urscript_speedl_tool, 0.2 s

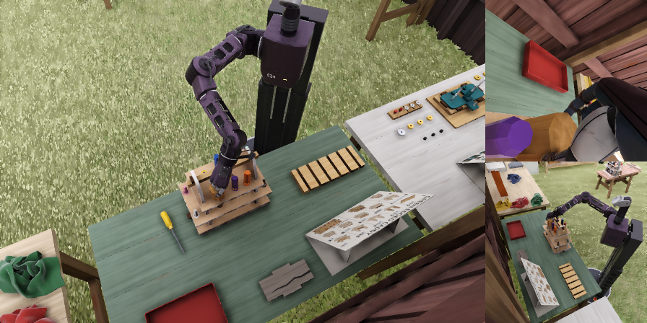R -73 1002 464, -30 95 1, -19 -5 -98, 33, tips 12 8 104, 12 68 105, 5 38 52, -8 36 47, -18 35 42. Base. Camera 1300, 1 87 50, 100 -1 0

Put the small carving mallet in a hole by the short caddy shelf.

speedl(in_tool([0.010, 0.001, 0.027, 0.00, 0.00, 0.00]), a=5)
rq_move(197)
set_thumb([0.000, 0.000, 0.000])
set_index([0.000, 0.000, 0.000])
set_middle([0.000, 0.000, 0.000])
set_ring([0.000, 0.000, 0.000])
set_little([0.000, 0.000, 0.000])
set_base([0.000, 0.000, 0.00])
